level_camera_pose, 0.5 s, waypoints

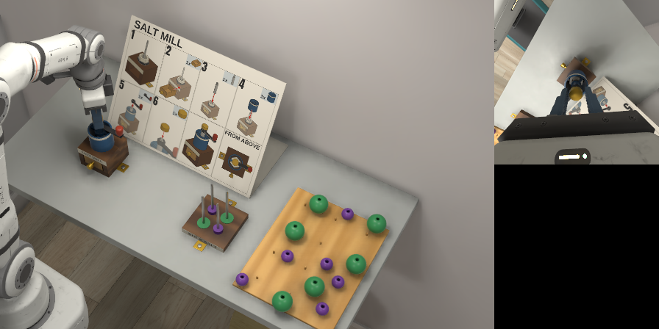R -310 1410 1215, 0 100 0, -25 0 97, 32. Base. Camera 1563, 2 79 61, 100 -2 0
R422853554500600500475500597032 B500500500

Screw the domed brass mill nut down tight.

R422853554499600500402499519032
